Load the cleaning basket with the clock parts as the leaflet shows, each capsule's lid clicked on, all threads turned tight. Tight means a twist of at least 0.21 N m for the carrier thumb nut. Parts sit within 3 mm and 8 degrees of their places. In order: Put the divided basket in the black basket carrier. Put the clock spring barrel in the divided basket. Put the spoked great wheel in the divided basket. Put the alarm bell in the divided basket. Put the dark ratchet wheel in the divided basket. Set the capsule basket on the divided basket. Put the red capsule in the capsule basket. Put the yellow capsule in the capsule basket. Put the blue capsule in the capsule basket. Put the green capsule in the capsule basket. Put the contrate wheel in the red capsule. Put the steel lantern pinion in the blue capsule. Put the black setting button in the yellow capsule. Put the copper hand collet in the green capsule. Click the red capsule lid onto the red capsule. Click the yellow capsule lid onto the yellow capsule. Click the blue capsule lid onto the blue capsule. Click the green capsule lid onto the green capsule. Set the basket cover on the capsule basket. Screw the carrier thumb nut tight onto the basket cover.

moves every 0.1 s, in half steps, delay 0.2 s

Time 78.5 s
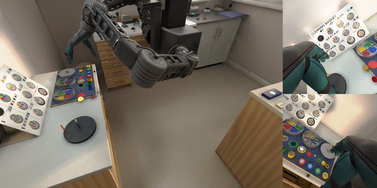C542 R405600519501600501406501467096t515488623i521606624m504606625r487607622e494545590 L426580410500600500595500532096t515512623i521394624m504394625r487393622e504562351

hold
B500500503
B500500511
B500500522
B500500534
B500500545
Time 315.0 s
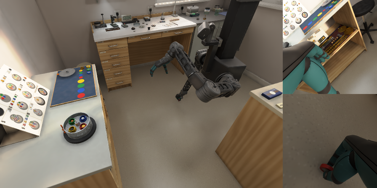C542 R627878633533594508420524555000t515534624i516553626m506544574r490540565e643740600 L528652479500600500600500508096t515512623i521394624m504394625r487393622e589635403

Rt500506499m500500497r500500497
Rm500500497
Rm500500497r500500497
hold
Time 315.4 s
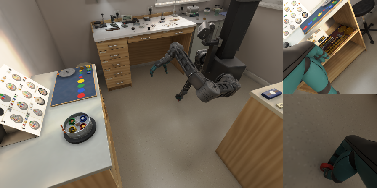C542 R627878633533594508420524555000t515536624i516553625m506544570r490540561e643740600 L528652479500600500600500508096t515512623i521394624m504394625r487393622e589635403

Rt501506498m500500497r500501498
hold
R500496500e502496501 L500496500
R500490500m500501499r500501499e502490501 L500490500
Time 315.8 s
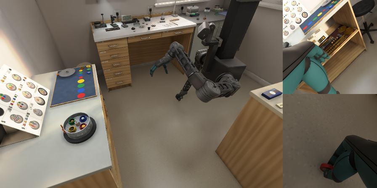C542 R627878633533594508420524555000t515536624i516553625m506544567r490541558e643740600 L528652479500600500600500508096t515512623i521394624m504394625r487393622e589635403

R500482500e500482500 L500482500e500482500
R500476500e500476500 L500476500e500476500
R498470500e500470500 L500470500e500470500
R500464500e500464500 L500464500e500464500
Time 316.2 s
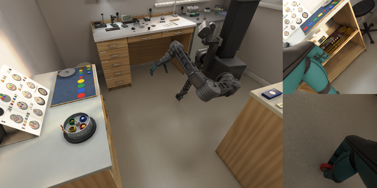C542 R627877633533594508420524555000t515536624i516553625m506545565r490542557e643738601 L528650479500600500600500508096t515512623i521394624m504394625r487393622e589633403

R500458498e505456505 L500458500e500458500
R500452498e516450516 L500454500e500456500
R500446500e529446526 L500448500e500454502
R502452501e516452513 L500452502e500456502
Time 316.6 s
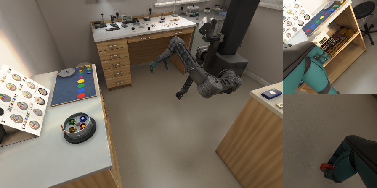C542 R626869633533594508420524555000t515536624i516553625m506545565r490542557e644730601 L528642479500600500600500508096t515512623i521394624m504394625r487393622e589625403

R502456501e503456503 L502458501e500458500
R497460497e498458499 L500460500e500460498
R498458499e500458500 L500458498e500460500
R500458500e500458498 L500458500e500458500
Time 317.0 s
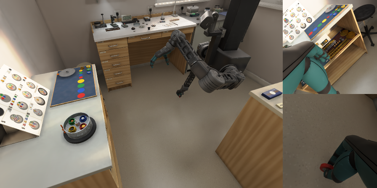C542 R627859634533594508420524555000t515536624i516553625m506545565r490542557e647720604 L529632479500600500600500508096t515512623i521394624m504394625r487393622e589616403

R502458501e500458500 L500458500e500456500
R500456500e503456503 L500458500e500458500
R498458499e500458500 L500460500e500458500
R500458500e500458500 L500458500e500458500
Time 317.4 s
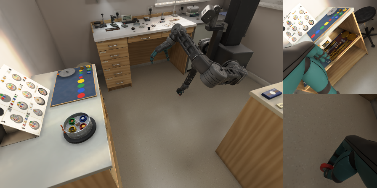C542 R627850633533594508420524555000t515536624i516553625m506545565r490542557e647711604 L528623479500600500600500508096t515512623i521394624m504394625r487393622e589607403

R500458500e500458498 L500458500e500458500
R500456500e502456501 L500456500e500456500
R500458500e500458500 L500458500e500458500
R500458500e500458500 L500458500e500458500
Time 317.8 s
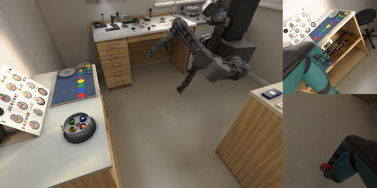C542 R626841633533594508420524555000t515536624i516553625m506545565r490542557e647702604 L528614479500600500600500508096t515512623i521394624m504394625r487393622e589598403

R500460500e497460497 L500460500e500458500
R502460500e497460497 L500460500e500458500
R500460500e495460497 L500460500e500460500
R500456500e503456503 L500456500e500458500
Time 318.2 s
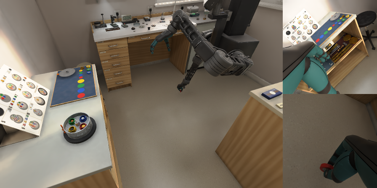C542 R626832633533594508420524555000t515536624i516553625m506545565r490542557e647693604 L528605479500600500600500508096t515512623i521394624m504394625r487393622e589589403

R500456500e503456503 L500456500e500458500
R500458502e500458498 L500458500e500458500
R500460500e495460495 L500460500e500458500
R500458498t502506498i501494498e500458500 L500458500e500458500
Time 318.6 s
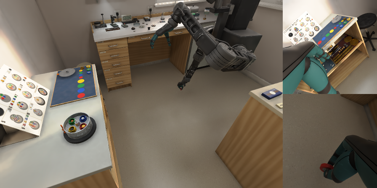C542 R627823633533594508420524555000t515536624i516553625m506545565r490542557e647684605 L528596479500600500600500508096t515512623i521394624m504394625r487393622e589580403

R500458498e500458500 L500458500e500458500
R500456502e502456501 L500458500e500458500
R500456500e503456503 L500456500e500456500
R500458500e498458500 L500458500e500458500
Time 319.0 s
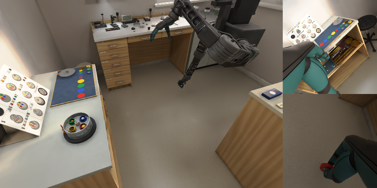C542 R627814633533594508420524555000t515536624i516553625m506545565r490542557e647675604 L528587479500600500600500508096t515512623i521394624m504394625r487393622e589571403

R500460500e497460497 L500458500e500458500
R500458500e500460498 L500458500e500458500
R500456500e502456501 L500456500e500456500
R500458500e498458500 L500458500e500458500
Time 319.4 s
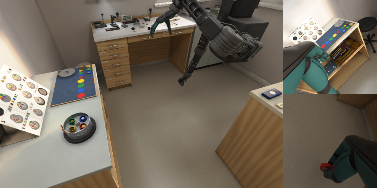C542 R627805633533594508420524555000t515536624i516553625m506545565r490542557e647666604 L528578479500600500600500508096t515512623i521394624m504394625r487393622e589562403

R500458500e500458500 L500458500e500458500
R500458500e500458498 L500460500e500458500
R500458500e500458498 L500458500e500458500
R500458500e498458499 L500458500e500458500
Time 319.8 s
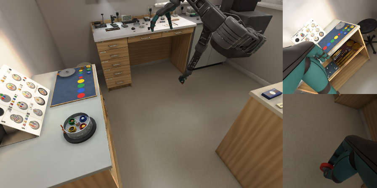C542 R627796633533594508420524555000t515536624i516553625m506545565r490542557e647657604 L528569479500600500600500508096t515512623i521394624m504394625r487393622e589553403

R500458500e498458500 L500456500e500458500
R500458500e498458499 L500458500e500458500
R500462500e489462490 L500464500e500460498
R500470500e470470472 L500470500e501462496
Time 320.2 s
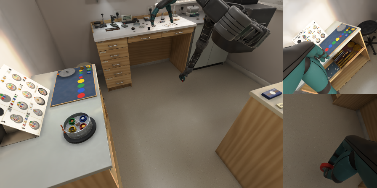C542 R627787633533594508420524555000t515536624i516553625m506545565r490542557e647648604 L528560479500600500600500508096t515512623i521394624m504394625r487393622e589544403

R498476499e478478477 L500476500e501470498
R498482499e492484492 L500482498e500482500
R502490501e500490502 L500490500e500492500
Re500496502
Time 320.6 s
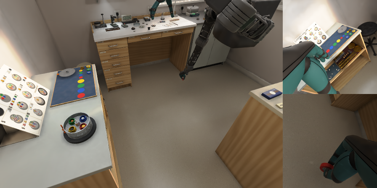C542 R626780633533594508420524555000t515536624i516553625m506545565r490542557e643641600 L528553479500600500600500508096t515512623i521394624m504394625r487393622e589536403

hold
hold
hold
hold
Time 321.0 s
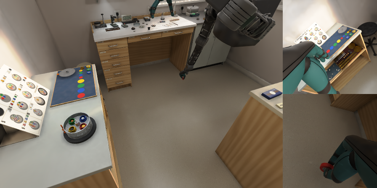C542 R626778633533594508420524555000t515536624i516553625m506545565r490542557e643640600 L528552479500600500600500508096t515512623i521394624m504394625r487393622e589535403

R473494507497500503500
R443488510496498507500
R418482517495494512500
R409478515493494514500
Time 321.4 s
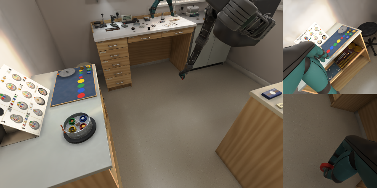C542 R623778634532595507420523555000t515536624i516553625m506545565r490542557e643640601 L529552479500600500600500508096t515512623i521394624m504394625r487393622e589535403

R406474513491494515500
R407470515491492515500
R405466516491492515500
R404462514493492512500
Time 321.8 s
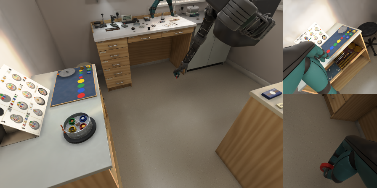C542 R604773637522597503415518550000t515536624i516553625m506545565r490542557e638638606 L528552479500600500600500508096t515512623i521394624m504394625r487393622e589535403

R402458510491492513500
R406454511491492513500
R412452510493490512500
R416450509493490512500
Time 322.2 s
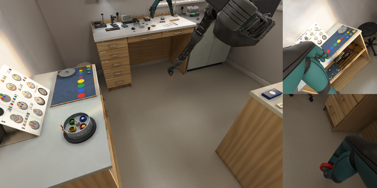C542 R583765639513599498411513544000t515536624i516553625m506545565r490542557e633634611 L528552479500600500600500508096t515512623i521394624m504394625r487393622e589535403

R415446507490490511500
R413440507490490511500
R414432509492490510500
R415430507492488508500
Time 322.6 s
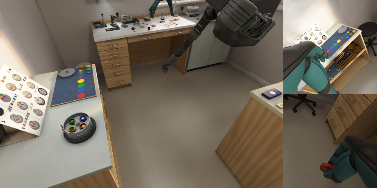C542 R564755640506600493407508536000t515536624i516553625m506545565r490542557e628629618 L528552479500600500600500508096t515512623i521394624m504394625r487393622e589535403

R421428505491488506500
R425424504491488506500
R431420505493488506500
R435416504493488506500e472442538
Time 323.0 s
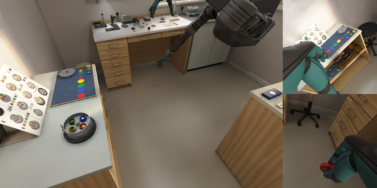C542 R546740641501599487404504528000t515536624i516553625m506545565r490542557e622621626 L528552479500600500600500508096t515512623i521394624m504394625r487393622e589535403

R439412503493486504500e472438538
R446408505494486501500t500506499i501493498e476436537
R454410505496488499500
R462408505496488499500
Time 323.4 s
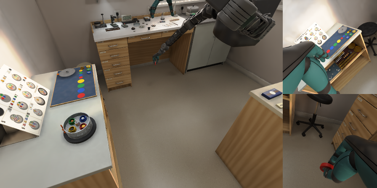C542 R533722642499598482402502518000t515536624i516553625m506545565r490542557e616609634 L528552479500600500600500508096t515512623i521394624m504394625r487393622e589535403

R468404506497488497500
R477400508499490494500
R486396512498490492500
R497396513500492492500
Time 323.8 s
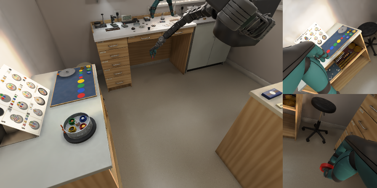C542 R525702643502598481401504510000t515536624i516553626m506545565r490542557e613595641 L528552479500600500600500508096t515512623i521394624m504394625r487393622e589535403

R510398514501494489500
R518398514503494487500
R529400517505496486500
R536404520505500486500
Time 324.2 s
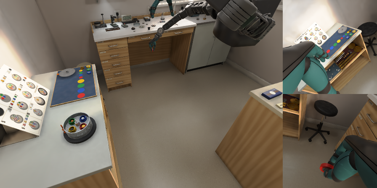C542 R525680646510598482401511505000t514536624i516553626m506545565r490542557e617580647 L528552479500600500600500508096t515512623i521394624m504394625r487393622e589535403

R546410519506502484500
R554414519506504484500
R561420520508508484500
R565426519508510484500
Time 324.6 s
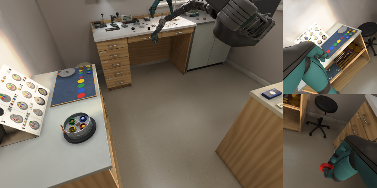C542 R534660651520597487402521506000t514536624i516553626m506545565r490542557e627568651 L528552479500600500600500508096t515512623i521394624m504394625r487393622e589535403

R564436517508510484500e554466501
R562444515507510486500
R552458510505508488500
R539472507504506493500
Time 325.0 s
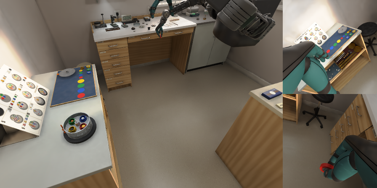C542 R548645655530595492406531515000t514536624i516553626m506545565r490542557e639558652 L528552479500600500600500508096t515512623i521394624m504394625r487393622e589535403

R521486503501504496500
hold
hold
hold
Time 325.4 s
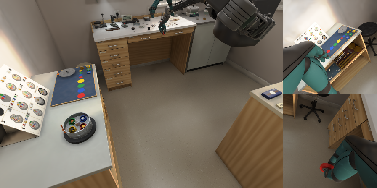C542 R555639657534594493408534519000t514536624i516553626m506545565r490542557e646553651 L528552479500600500600500508096t515512623i521394624m504394625r487393622e589535403

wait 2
B503501505
B509503513
B517504523
B524505532
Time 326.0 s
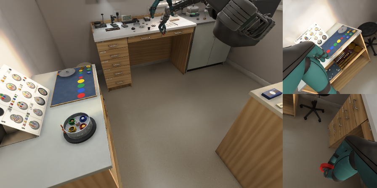C542 R554639656534594493408535519000t514536624i516553626m506545565r490542557e645553651 L528552478500600500600500508096t515512623i521394624m504394625r487393622e589535402

B530507540
B537507548
B543506556
B550506563
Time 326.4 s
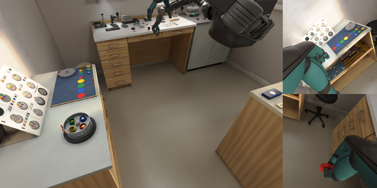C542 R533639644534594496407535511000t514536624i516553626m506545565r490542557e624553646 L523552464500600500599500517096t515512623i521394624m504394625r487393622e590535394

Rt502506498 B555504569
B560501574
R498498500 B564498578
B567495581
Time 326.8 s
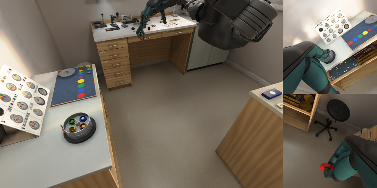C542 R490639614535594502406535494000t515537624i516553626m506545565r490542557e579553633 L513552436500600500594500535096t515512623i521394624m504394625r487393622e592535379

B569490583
B569485583
B567482583
B564478582
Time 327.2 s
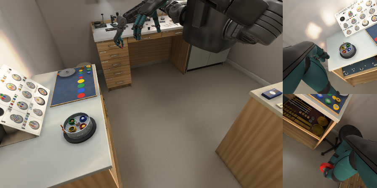C542 R440639569533594510411535472000t515537624i516553626m506545565r490542557e522554609 L504552401500600500583500556096t515512623i521394624m504394625r487393622e595535365

B560475579
R500500502500500502500 B555473575
B550472571
B544473566
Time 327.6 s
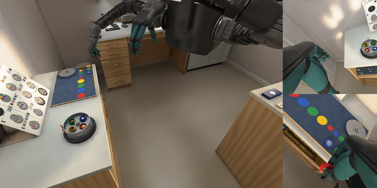C542 R398639519530594518420535451000t515537624i516553626m506545565r490542557e468554577 L501552371500600500567500574096t515512623i521394624m504394625r487393622e598535358

B537474560
B530476552
B525479544
B519482536
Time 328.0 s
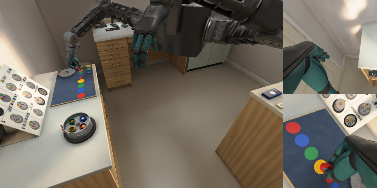C542 R373639476525594523431534436000t515537624i516553626m506545565r490542557e430553547 L503552352500600500551500586096t515512623i521394624m504394625r487393622e600535358

B514486527
B509491517
B504496508
hold
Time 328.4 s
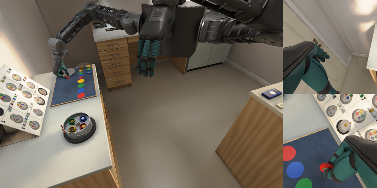C542 R362639453522594526439534429000t515537624i516553626m506545565r490542557e412553530 L505552344500600500541500591096t515512623i521394624m504394625r487393622e602535360

hold
hold
hold
hold
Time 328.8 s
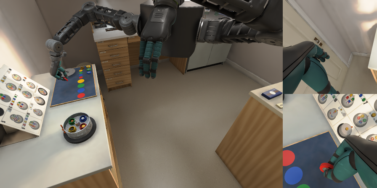C542 R362639450522594526440534428000t515537624i516553626m506545565r490542557e410553528 L506552343500600500540500592096t515512623i521394624m504394625r487393622e602535360

hold
R502524501
R503550503502500500500
R505572505505500497500
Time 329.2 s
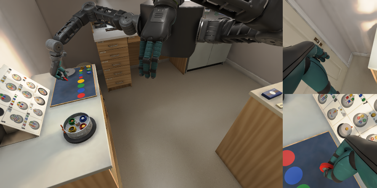C542 R362639450522594526439534428000t515537624i516553626m506545565r490542557e410553528 L506552343500600500540500592096t515512623i521394624m504394625r487393622e602535360

R505578505505500497500
R505566505503500497500
R503548505
R500524502
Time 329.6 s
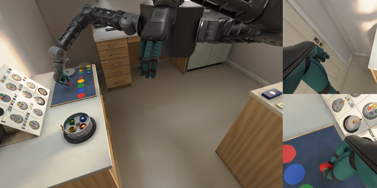C542 R363653451524593529440537429000t515537624i516553626m506545565r490542557e407557524 L506552343500600500540500592096t515512623i521394624m504394625r487393622e602535360

R500508500
hold
hold
hold
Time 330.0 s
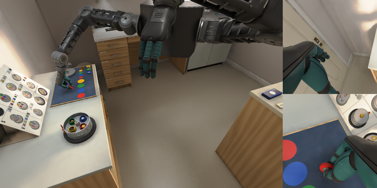C542 R363659451524593529440538429000t515537624i516553626m506545565r490542557e406558522 L506552343500600500540500592096t515512623i521394624m504394625r487393622e602535360

R500502500
hold
R500504500
R500504500
hold
R500502500
